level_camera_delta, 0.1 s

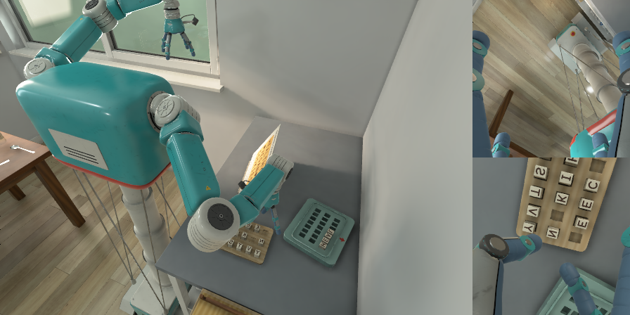R 77 705 531, -22 98 -3, 79 20 58, 28, tips 0 -20 123, 90 0 114, 0 20 123, -96 0 109. L -245 327 1071, 0 100 0, 92 0 -39, 126, tips 0 73 123, 73 0 123, 0 -73 123, -73 0 123. Base. Camera 894, 0 65 76, 100 0 0

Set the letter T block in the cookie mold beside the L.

R481525483503482493499t500501500i503500497m500500500r501500500 L500500500500500500500 B500500500
